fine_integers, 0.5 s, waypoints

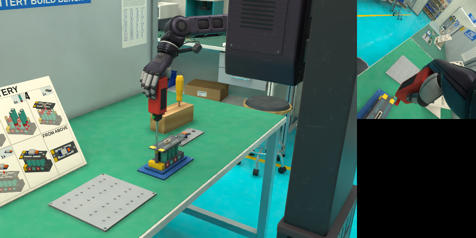R 400 -101 253, 1 1 -100, 1 100 1, 35, tips 10 15 104, 12 63 105, 2 63 105, -11 63 103, -23 59 92. Base. Camera -261 820 605, 51 -79 -35, -83 -55 3
40009,-10108,25309,190,31322,117,3532,1029,1527,10430,1247,6307,10489,157,6331,10511,-1119,6312,10285,-2340,5885,9154,0,0,0

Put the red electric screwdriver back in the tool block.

41635,-12843,26380,2816,31215,134,2019,1261,6173,8144,1646,3454,9511,324,4863,9988,-997,5381,10063,-2332,5871,9153,-1,13,-4
